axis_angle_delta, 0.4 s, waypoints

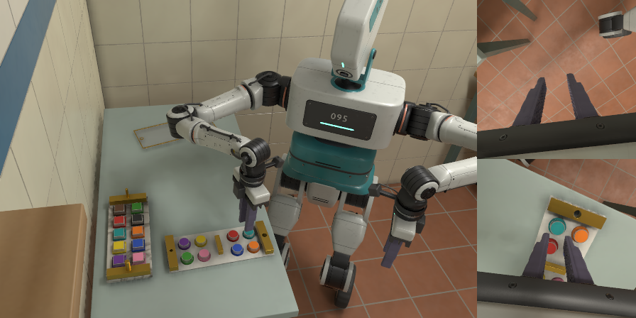R 432 -178 63, 2 -2 -100, 72 70 0, 26. L 449 210 113, 0 0 -100, -100 3 0, 38. Base. Camera 1256 33 1014, -73 -22 -64, -32 94 5

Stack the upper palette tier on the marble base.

right position: 2.3 -2.2 0.3; rotation: -0.05 -0.09 0.99 28.3; gripper: 2.6
left position: 0.0 0.0 0.0
base: 0.0 0.0 0.0
